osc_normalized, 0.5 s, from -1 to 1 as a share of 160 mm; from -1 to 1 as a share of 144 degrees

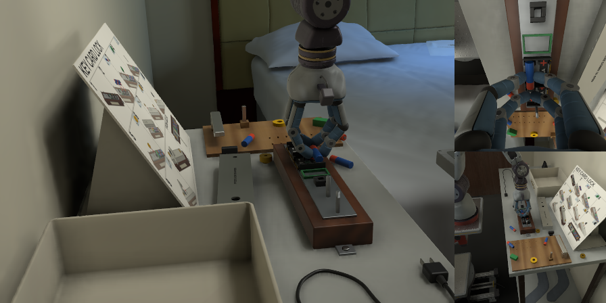R 646 -82 867, 0 -13 -99, 100 -1 0, 9, tips 18 -12 146, 18 12 146, -18 6 144, -18 -6 144. Camera 855 799 1205, -6 -93 -36, -99 9 -5

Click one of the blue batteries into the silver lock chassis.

[-0.002, 0.001, -0.038, 0.000, 0.000, 0.000, 1.00, 0.000, 0.000, 0.000, 0.000, 0.000, 0.000, 0.000, 0.000, 0.000, 0.000, 0.000, 0.000]
